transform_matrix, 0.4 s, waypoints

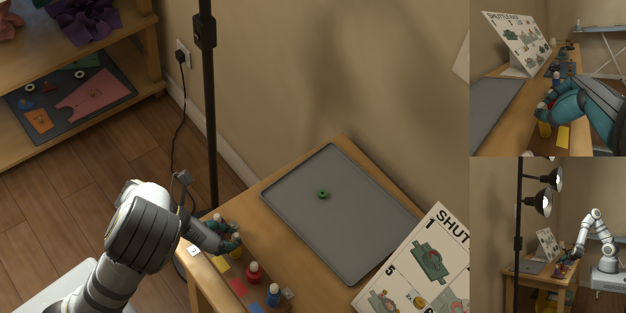R 406 17 98, 73 -14 -67, -19 -98 0, 4, tips 16 27 104, 13 50 105, 6 38 53. Base. Camera 33 -413 1214, 37 43 -83, 76 -66 0
matrix: 0.655 -0.187 0.732 0.406 -0.123 -0.982 -0.141 0.017 0.745 0.002 -0.667 0.098; gripper: 0.004; thumb: 0.016 0.027 0.104; index: 0.013 0.050 0.105; middle: 0.006 0.038 0.053
base: 0.000 0.000 0.000

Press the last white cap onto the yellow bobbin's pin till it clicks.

matrix: 0.658 -0.186 0.729 0.406 -0.124 -0.982 -0.139 0.018 0.743 0.001 -0.670 0.089; gripper: 0.000; thumb: 0.016 0.051 0.094; index: 0.018 0.026 0.093
